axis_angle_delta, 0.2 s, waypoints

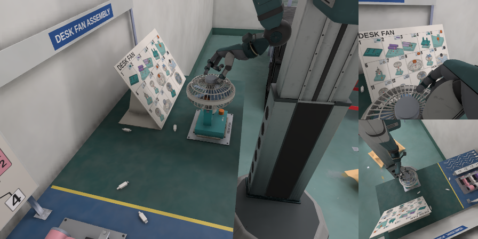R 8 -374 223, 38 -50 -78, -80 -60 0, 38, tips 15 11 124, 15 83 125, 6 44 75. Base. Camera 728 -350 608, -76 -16 -63, -17 98 -4

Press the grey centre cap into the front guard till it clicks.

position: 0.0 0.0 0.0; gripper: 3.8; thumb: 0.0 0.0 0.0; index: 0.0 0.0 0.0; middle: 0.0 0.0 0.0
base: 0.0 0.0 0.0
